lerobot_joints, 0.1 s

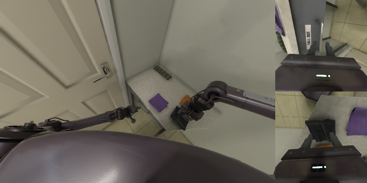R joints 85 66 -110 120 -69 -14 0, 361 -265 888, 0 0 -100, 62 78 0, 61. L joints 11 40 -66 91 -1 -15 -55, 422 54 723, 52 -52 -68, -48 48 -73, 31. Torso joints 790. Base. Head 9 57. Camera 123 10 1487, 53 8 -84, 15 -99 0
{"right_j1.pos": 85.0, "right_j2.pos": 65.5, "right_j3.pos": -109.6, "right_j4.pos": 119.8, "right_j5.pos": -69.4, "right_j6.pos": -13.5, "right_j7.pos": 0.4, "right_grip.pos": 56, "left_j1.pos": 11.3, "left_j2.pos": 40.3, "left_j3.pos": -65.8, "left_j4.pos": 90.9, "left_j5.pos": -1.3, "left_j6.pos": -15.3, "left_j7.pos": -54.7, "left_grip.pos": 29, "t1.pos": 790.0, "forward.pos": 0.0, "left.pos": 0.0, "turn_left.pos": 0.0, "pan.pos": 8.7, "tilt.pos": 57.2}

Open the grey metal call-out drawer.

{"right_j1.pos": 84.9, "right_j2.pos": 65.5, "right_j3.pos": -109.6, "right_j4.pos": 119.7, "right_j5.pos": -69.4, "right_j6.pos": -13.5, "right_j7.pos": 0.3, "right_grip.pos": 56, "left_j1.pos": 11.5, "left_j2.pos": 39.8, "left_j3.pos": -65.9, "left_j4.pos": 90.2, "left_j5.pos": -1.4, "left_j6.pos": -15.0, "left_j7.pos": -54.7, "left_grip.pos": 29, "t1.pos": 790.0, "forward.pos": 0.0, "left.pos": 0.0, "turn_left.pos": 0.0, "pan.pos": 8.8, "tilt.pos": 57.2}
